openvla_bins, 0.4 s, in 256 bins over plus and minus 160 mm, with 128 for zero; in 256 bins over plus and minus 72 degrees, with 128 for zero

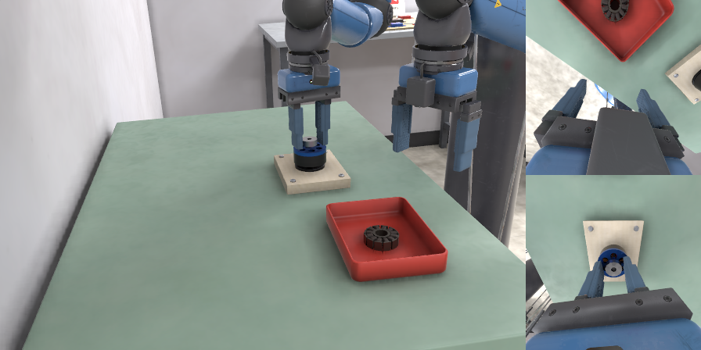R 82 -64 888, 5 91 40, -95 17 -27, 37. L 244 -35 738, 5 91 41, -61 -29 73, 94. Base. Camera 376, -6 -91 -40

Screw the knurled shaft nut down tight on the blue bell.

128 128 128 123 51 94 100 128 128 128 128 128 128 254 128 128 128
